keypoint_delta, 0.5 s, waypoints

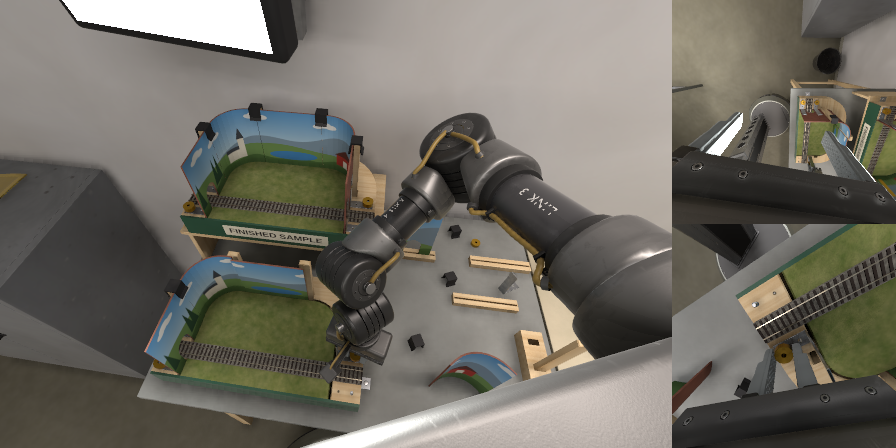R 41 686 199, 0 100 0, -92 0 40, 24. L -456 271 100, 1 100 0, 36 0 93, 110. Base. Head -14 52. Camera 769, 0 79 62, 100 0 0

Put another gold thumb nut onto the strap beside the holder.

R499500500460500497541500502 L500500500 B500500500
